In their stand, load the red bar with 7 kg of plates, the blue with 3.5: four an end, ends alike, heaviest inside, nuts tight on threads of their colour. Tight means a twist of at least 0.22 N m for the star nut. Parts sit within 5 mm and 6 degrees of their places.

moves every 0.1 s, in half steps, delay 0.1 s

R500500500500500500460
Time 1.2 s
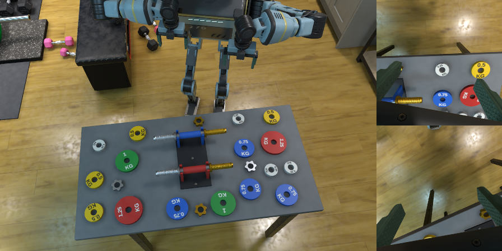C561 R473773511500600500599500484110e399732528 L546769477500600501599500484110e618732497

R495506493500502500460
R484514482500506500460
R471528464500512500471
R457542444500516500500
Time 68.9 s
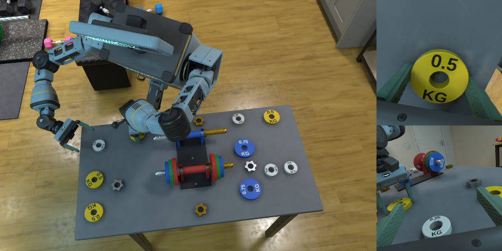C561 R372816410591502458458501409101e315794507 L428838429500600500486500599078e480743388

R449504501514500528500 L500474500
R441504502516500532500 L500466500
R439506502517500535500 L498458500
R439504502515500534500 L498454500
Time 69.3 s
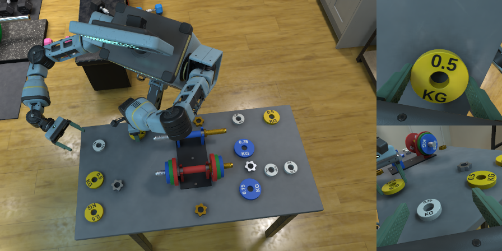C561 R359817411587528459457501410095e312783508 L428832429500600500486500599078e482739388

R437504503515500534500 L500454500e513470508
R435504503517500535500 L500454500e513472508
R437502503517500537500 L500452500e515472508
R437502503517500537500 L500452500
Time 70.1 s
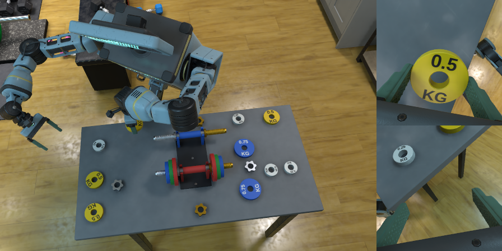C561 R333818412561574471456501410095e310771504 L428813429500600500486500599078e488729391

R433498505517500537500 L500450500
R435500505515500536500 L500452500
R435498505515500534500 L500452500
R433498505517500535500 L500454500
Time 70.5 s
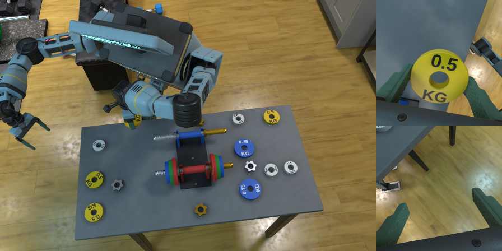C561 R318818413538591482456500410095e311765499 L428802429500600500486500599078e492725392

R433498505517500537500 L500458500e512494502
R435500503515500534500 L500466500e508504497
R437502503516500532500 L500474500e505508495
R453508504511500526500 L500480500
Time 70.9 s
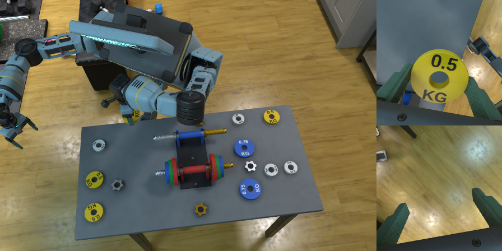C561 R304818414513599494456500410095e313761493 L428794429500600500487500599078e494723393

R471512502506500515500 L500486500
R488512502503500506500 L500492500
hold
hold
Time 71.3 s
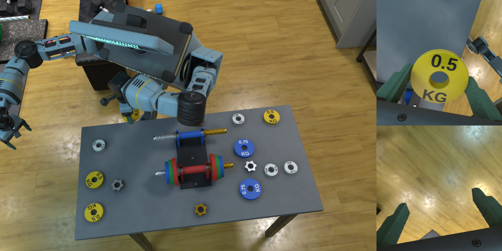C561 R296820415500600500456500410095e314761489 L428791429500600500487500599078e495723392

hold
hold
hold
L500498502
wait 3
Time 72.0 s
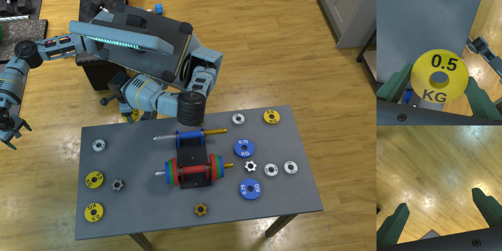C561 R297820414500600500456500410095e314761489 L428791430500600500486500599078e494723392

B500501504
B501505513
R502500498 B502510527
B503514540
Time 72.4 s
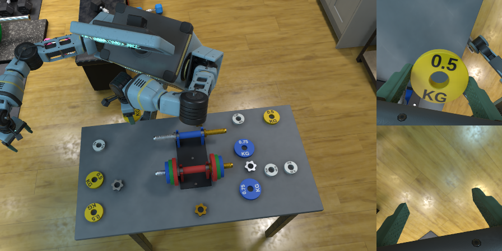C561 R300820410501600499458500409095e315761487 L431791428501600500484500599078e497723393

B503518552
B503522561
B504524568
B504525572
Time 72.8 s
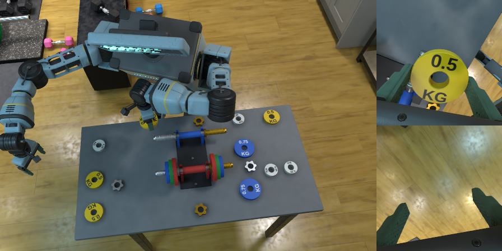C561 R326820380501600500474500403095e326761461 L452791420500600500468500595078e520723396

B504525573
B504525571
B503523566
B503521558
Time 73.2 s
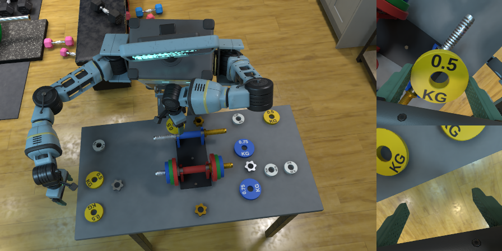C561 R372820345500600500498500400095e355761420 L484791415500600500446500584078e560723410

B503517548
B502512536
B501507523
hold
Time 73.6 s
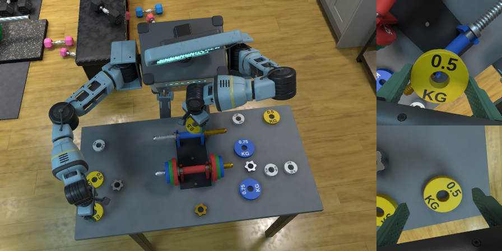C561 R395820333500600500509500400095e369761407 L499791415500600500437500577078e574723418

hold
hold
hold
hold
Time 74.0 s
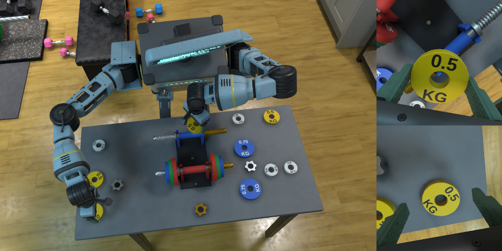C561 R396820333500600500510500400095e371761406 L499791415500600500436500577078e575723419

R492510501
R482524502
R470542500500502500500
R468554500
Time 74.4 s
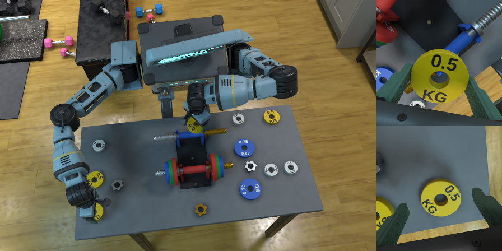C561 R393824333500600500510500400095e370762406 L499791415500600500436500577078e575723419

R476554501
R488544500
R496534499
R500528502
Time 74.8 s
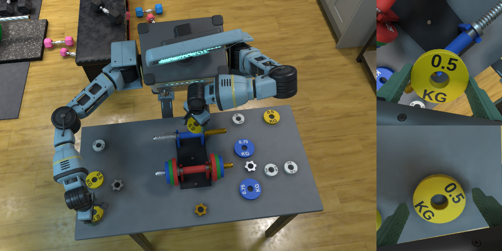C561 R389834333500600500509500400095e370767407 L499791415500600500436500577078e575723419

R500516500
hold
hold
R500498502500500500460
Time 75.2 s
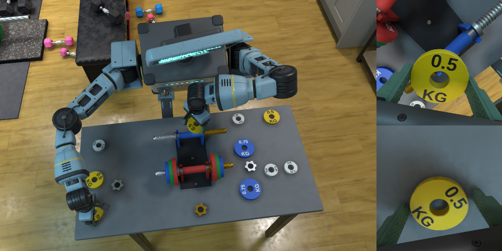C561 R389837333500600500509500400095e370768406 L499791415500600500436500577078e575723419

R500500502500500500460
R500500500500500500460
R500500500500500500460
R500500500500500500490
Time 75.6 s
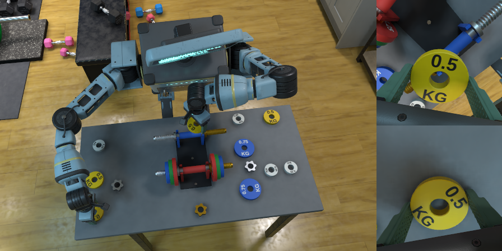C561 R389837333500600500509500400078e370768407 L499791415500600500436500577078e575723419

R500500500500500500490
R500500500500500500490
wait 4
R500482500 L509500495497502508500
R504466503500500498500 L517504490494504515500
R525458511502500486500 L526506487491506519500
R543460522504500472500 L530508486491508521500
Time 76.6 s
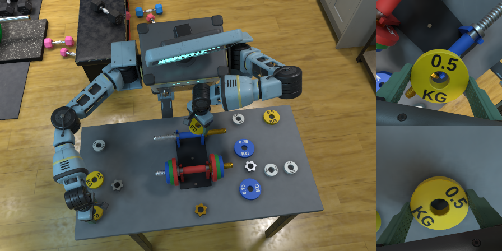C561 R390833334502600500509500400078e369767407 L502792414493600497438498578078e580725420

R549468529503500464500 L535510481488508527500
R549480529503500462500 L539512477486510530500
R550486529505500462500 L544512476485510532500
R552486529505500462500 L544512476485510532500
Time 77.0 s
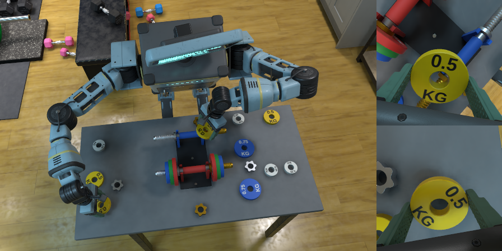C561 R402828340532595504509501400078e364768412 L511796408468594488446492583078e604739430

R550486529503500464500e481508520 L542512475485510534500
R550486531503500464500e481508522 L539514477485510534500
R550484531503500462500e483516520 L539514477485510532500
R549484529505500462500e485514520 L540512475485512532500
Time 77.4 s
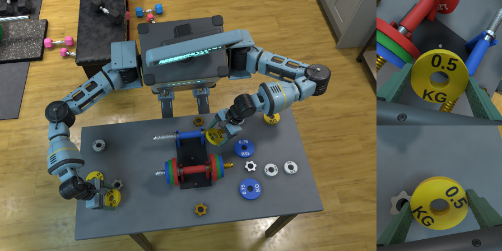C561 R413825347556582506510500400078e360771417 L519799403444581482455489588078e620754445

R549484529505500462500 L540512475487512533500
R549484529503500462500 L540514475487510533500
R549484529503500462500 L538514475485510534500
R546484531505498462500 L536516475483510534500
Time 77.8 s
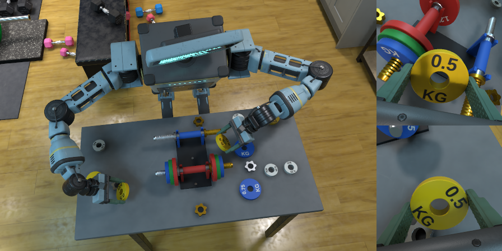C561 R422822352575566508510500401078e358774420 L527802398426565480464487592078e626763456

R546484531505498462500 L536516473483510532500
R547482529503500464500 L536516473485512532500
R547482529503500464500 L534518472485512532500
R544482530505500462500 L530518472485512534500
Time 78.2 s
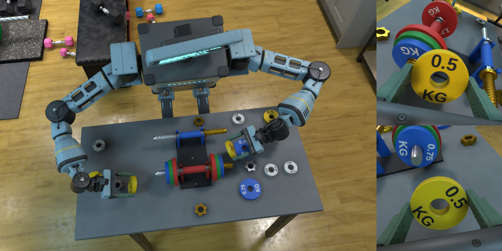C561 R434819359591539510511500401078e356780424 L536806390410539481476490597078e628774464

R544482530505500462500 L526520469485512534500
R547482529503500462500 L527522467485510534500
R550486529503498464500 L520522469485510534500e478548469
R550488529505498466500 L510524469485508532500e473548462
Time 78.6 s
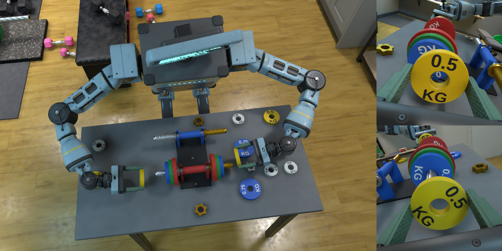C561 R443816365598515511511500401078e356785425 L541811384402515485484495599078e626782461

R545494522503500476500 L493520475489506521500
R537504513502500486500 L480518487494504511500
R521502507 L482506496
hold
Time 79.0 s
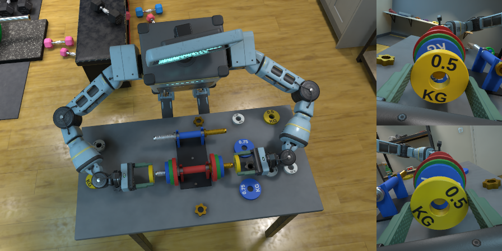C561 R453816369599500512512500401078e359792424 L539815379401500489489500599078e621792454

hold
L500498502
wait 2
R498498500
R496496501 L498496502
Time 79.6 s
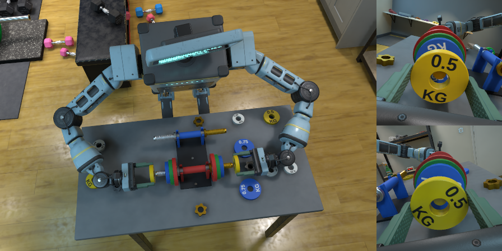C561 R452816369599500512512500401078e359792425 L539815379401500489489500599078e621792454

R498496502
hold
hold
R508500501 L494500499500500502500
R516500502e505498493 L486504498
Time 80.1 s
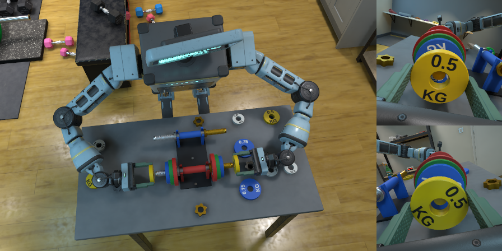C561 R452816369599500512512500401078e359792425 L539815379401500489489500599078e621792454

R522498503 L478502499
R526496504 L474500498
R538498505 L462498497
R546498506 L452498495
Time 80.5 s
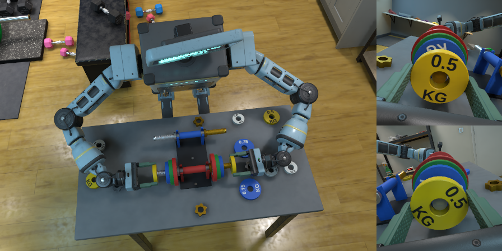C561 R458816369599500512512500401078e361792422 L534816378401500488488500599078e619794452

R540498505 L458498496
R526498504 L472496496
R512496502 L488496498
R504496501
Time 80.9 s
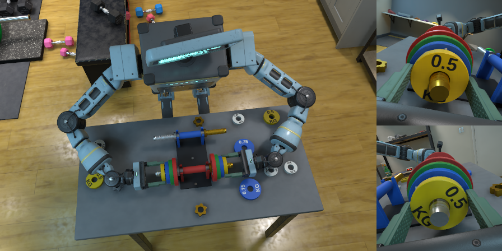C561 R465816370599500512512501401078e363794421 L526816377401500488488499599078e617795449

hold
R502498502
R502500502498500500515 L496498501500500500515
hold
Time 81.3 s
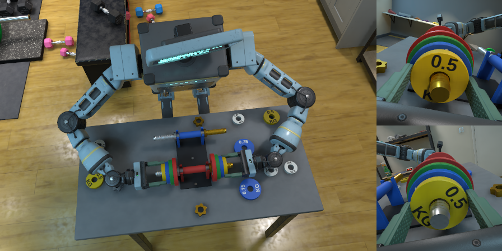C561 R465816370599500512512500401087e363794421 L526816377401500489489500599084e617795449

hold
hold
R496502499
R482500498
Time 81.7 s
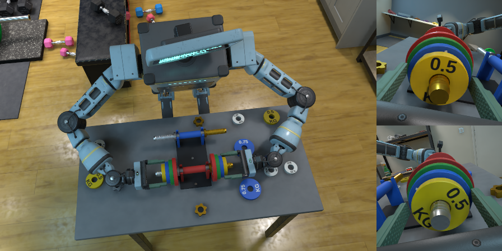C561 R465816370599500512512500401093e363794421 L526816377401500489489500599093e617795449

R465500493502502502500 L500502500
R460498482506508513500
R461496472511512526500 L502502500
R470494470512514532500
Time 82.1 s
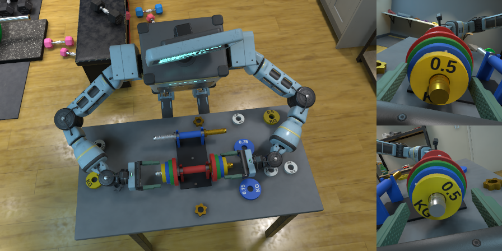C561 R457815367599510507506505400093e359789423 L526816378401500489489499599093e617795449

R476496468512514532516 L504502501
R480496469510516532500e488450496
R482496471509516534500 L506500501
R482496471511516534500 L506500501
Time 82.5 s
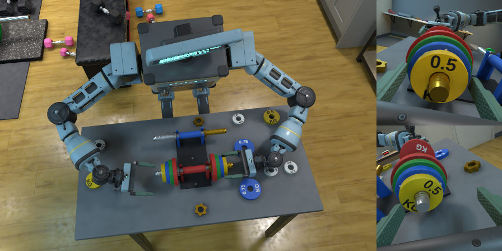C561 R453814360594534497492513401109e357778422 L527816378401500489489499599093e617795449

R484498470512516532500 L508500501
R488498470512516532500 L508500499
R490498472511514534500 L508500499
R490498472511516534500 L508500501
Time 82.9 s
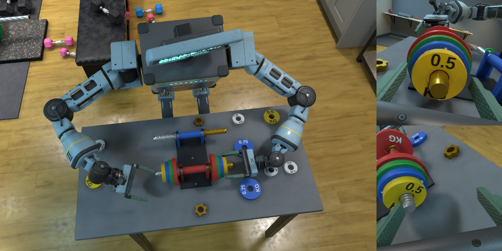C561 R450814354582556491477518404109e358770419 L528816378401500488488500599093e618795450

R490500472512516532500 L508500501
R492500473514516532500 L508500501
R494500473511516534500 L510500501
R496500473511516534500e537452465 L510500501
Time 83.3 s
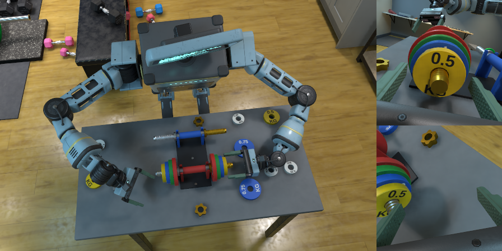C561 R448814349567573488463520409109e362763414 L530816378401500488488500599093e618795451

R499502476512516532500 L508500501e504492501
R502502474512516532500 L506498501
R504504474511516534500 L506498501
R505506476511516534500 L506502501
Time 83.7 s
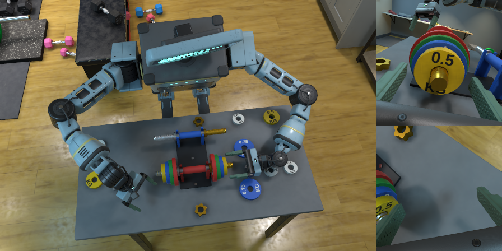C561 R448814343546588489448517416109e371754407 L532816378401500488488500599093e619793451

R507504477512514532500 L506500501
R509506475512514532500 L504500501
R511508475511516534500 L502500500
R513508478509516534500 L502500500
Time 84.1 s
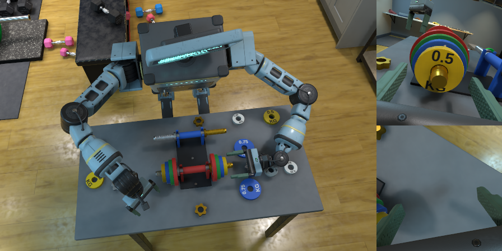C561 R450816338521597494435510424109e386748398 L533816378401500488488500599093e619793452

R513508480510514530500 L502500500
R508514485507510521500 L502500500
R505518491504506513500
R503514496501502506500
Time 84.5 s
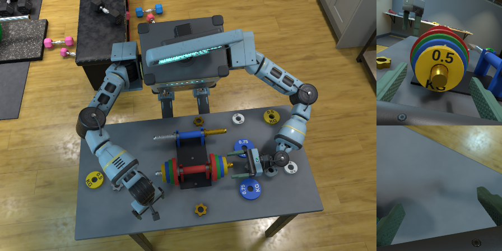C561 R452818334502600500427501431109e402747392 L533816378401500488488500599093e619793452

R502504500500500502500
hold
hold
hold
B499502507
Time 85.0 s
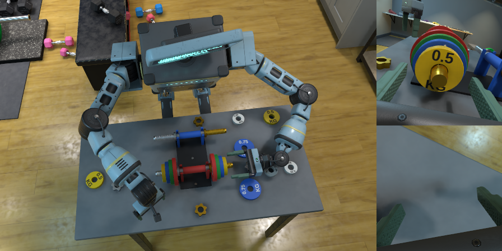C561 R452819334500600500427500432109e404748391 L533816378401500488488500599093e619793452

B498507520
R502500500 B497513535
B496517547
B495521558
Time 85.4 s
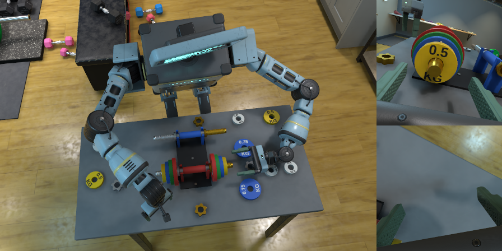C561 R464820333500600500431500428109e413748388 L542816382401500483483500599093e624793460

B494523565
B493525571
B493526573
B493525571
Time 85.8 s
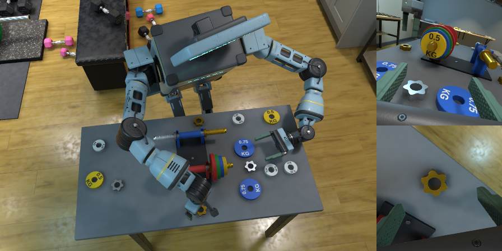C561 R512820338500600500449500414109e455748380 L577816403408500461461500592093e641793503

B494524566
B495521559
B495518550
B496513538
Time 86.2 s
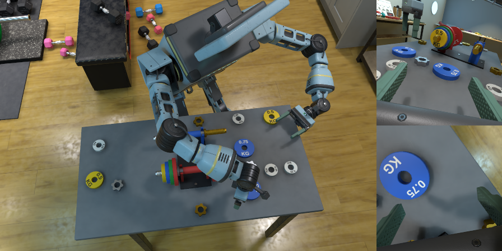C561 R548820349500600500465500406109e480748380 L601816425416500446446500584093e645793529

B498508525
hold
hold
hold
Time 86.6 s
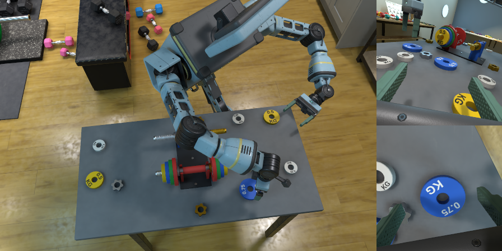C561 R564820356500600500473500404109e493748381 L610816437421500439439500579093e646793543

hold
L502500502
hold
hold
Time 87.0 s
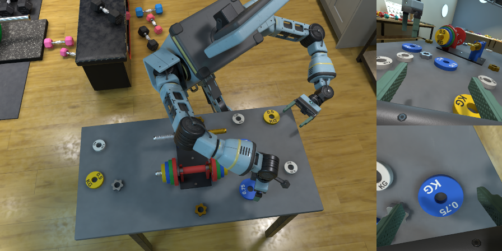C561 R563820356500600500472500404109e493748381 L610816436421500439439500579093e646793543

hold
R494512503
R485526506
R477544509
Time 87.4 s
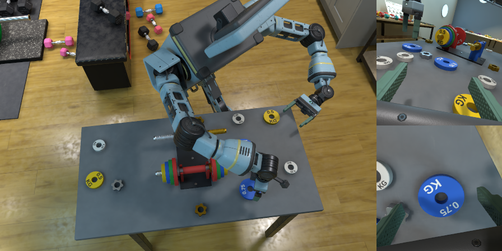C561 R563821357500600500472500404109e492748381 L610816436421500439439500579093e646793543

R472556510
R479556507
R489546505
R496536501
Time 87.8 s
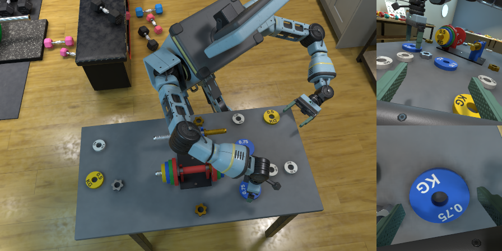C561 R558832358500600500472500404109e488752379 L610816436421500439439500579093e646793543

R500528500
R500516500
hold
hold
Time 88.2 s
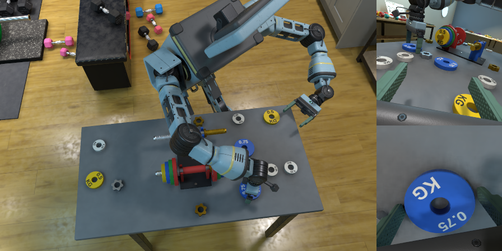C561 R558837358500600500472500404109e489755379 L610816436421500439439500579093e646793543

R500500500500500500460
R500500500500500500460
R500500500500500500460
R500500500500500500460
R502500500500500500490
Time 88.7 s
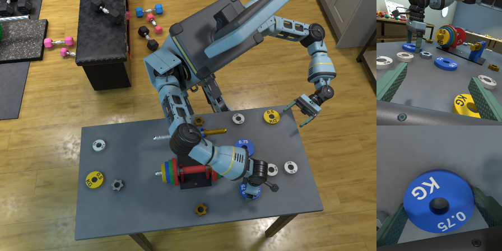C561 R557838358500600500472500404094e488755379 L610816436421500439439500579093e646793543

R502500500500500500490
R502500500500500500490
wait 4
R502498500 L506500501503502492517
R502494500 L514500504506504487500
R502486500 L518500504508504483500
R502476500 L518502504511504479500
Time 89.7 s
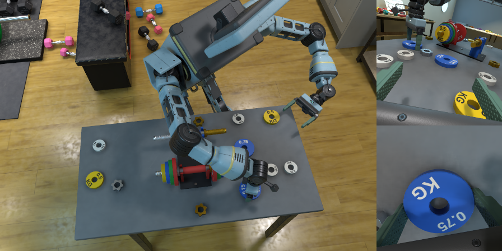C561 R557838358500600500472500404094e488755379 L611816437420505440440501580110e647791543

R500466500 L521500507511506475500
R498458500 L525500509514506470500
R500454500 L529502508517508468500
R502454500 L529500508515508468500
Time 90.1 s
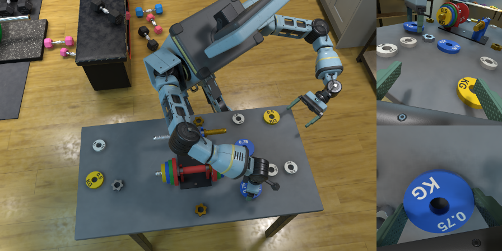C561 R558831358500600500472500404094e487751379 L617816438421529446445505583110e649782542

R500456500e499474504 L527502508515508466500
R500454500 L527500510517508466500
R500454500 L527500510517508468500
R500454500 L527500510515508468500e504464484
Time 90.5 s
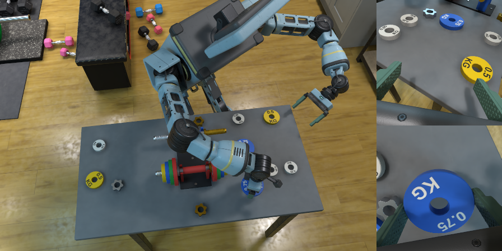C561 R558822358500600500472500404094e486746380 L623817440428554456452508587110e650775539

R500452500 L525500508515508466500e504458482
R500450500 L525498508515508466500e502464482
R500452502 L523500509517508468500
R502450500 L521498509517508468500
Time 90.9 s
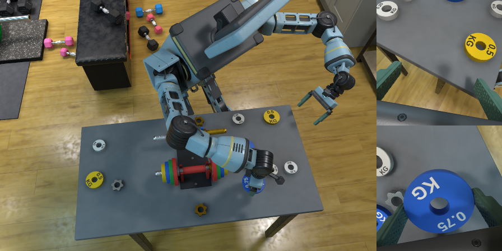C561 R557814358500600500472500404094e485743380 L628817441441573466459509591110e651769537

R500456500 L519500509517508466500
R500452500 L515498506515508466500
R500452500 L509498505515508468500
R500454500 L505498505515508468500
